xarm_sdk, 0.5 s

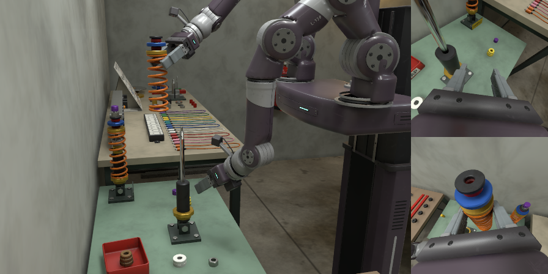R 509 -149 1180, 76 36 -55, 43 -90 0, 58. L 396 -5 843, 40 -68 -61, -86 -50 0, 56. Base. Camera 616 970 1274, -21 -94 -28, -98 21 0
right.set_servo_cartesian([508.7, -149.1, 1179.8, -179.9, -56.6, 25.2])
right.set_gripper_position(523)
left.set_servo_cartesian([396.0, -4.7, 843.1, -179.6, -52.1, -60.1])
left.set_gripper_position(508)
base.move(0.0, 0.0, 0.0)

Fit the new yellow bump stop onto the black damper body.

right.set_servo_cartesian([507.7, -149.8, 1181.0, -179.7, -56.9, 25.0])
right.set_gripper_position(431)
left.set_servo_cartesian([406.4, -90.0, 789.4, -179.9, -52.1, -60.5])
